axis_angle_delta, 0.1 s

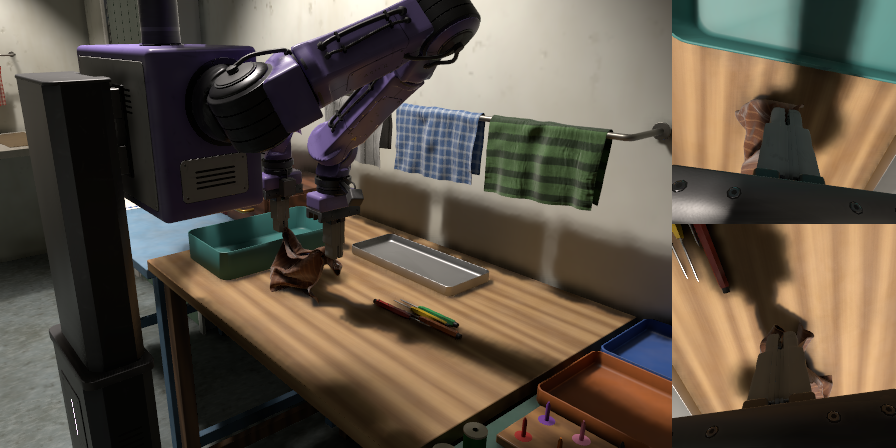R 322 -94 122, 0 0 -100, -100 1 0, 3. L 328 108 122, 1 0 -100, 100 -1 1, 2. Base. Camera -330 -939 536, 58 75 -32, 79 -62 -1

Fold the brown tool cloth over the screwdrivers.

right position: 0.0 0.0 0.2; rotation: 0.00 0.00 1.00 3.5; gripper: 0.4
left position: -0.1 0.1 0.2; gripper: 0.3
base: 0.0 0.0 0.0
